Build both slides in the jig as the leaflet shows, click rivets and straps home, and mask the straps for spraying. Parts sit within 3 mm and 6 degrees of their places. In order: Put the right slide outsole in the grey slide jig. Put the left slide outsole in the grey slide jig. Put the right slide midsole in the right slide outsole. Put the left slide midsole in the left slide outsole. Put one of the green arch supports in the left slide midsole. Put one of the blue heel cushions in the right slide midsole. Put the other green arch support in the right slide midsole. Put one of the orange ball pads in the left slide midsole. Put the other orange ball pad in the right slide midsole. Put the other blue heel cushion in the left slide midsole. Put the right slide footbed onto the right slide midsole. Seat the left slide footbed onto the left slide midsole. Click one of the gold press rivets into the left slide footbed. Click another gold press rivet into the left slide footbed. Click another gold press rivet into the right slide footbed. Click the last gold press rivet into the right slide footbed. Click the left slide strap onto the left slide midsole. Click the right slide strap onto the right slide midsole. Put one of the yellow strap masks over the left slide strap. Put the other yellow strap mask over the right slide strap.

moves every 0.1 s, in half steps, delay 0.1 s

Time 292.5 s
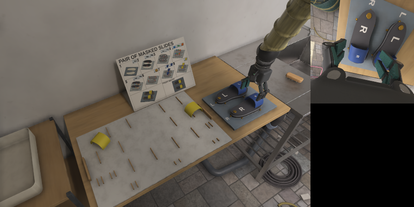C545 R608679441499600500452500588090e600521374

R377502469500492500500
R378502467500490500500e425502476
R376504467500488502500e425504474
R375506469500488502500e433506476
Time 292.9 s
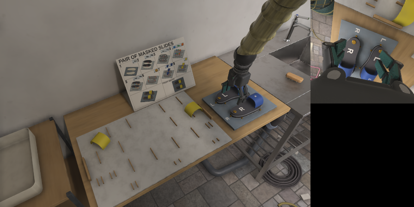C545 R582678434500600500447500585090e584520368

R375506469500488502500e435506476
R375504469500486502500
R376504467500486502500
R375504469500488502500
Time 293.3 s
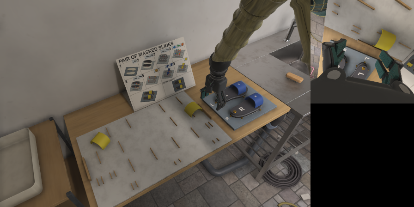C545 R555680428500600500439500579090e568521362

R373504469500488502500e432516467
R377504469500488502500
R373504469500486502500
R375504469500486502500
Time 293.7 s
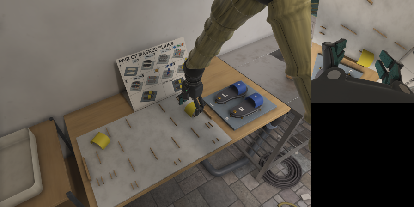C545 R529681421500600500432500573090e553525355

R377504469502488502500e434524466
R375504469502488502500
R374504467500488500500
R377504469500488500500
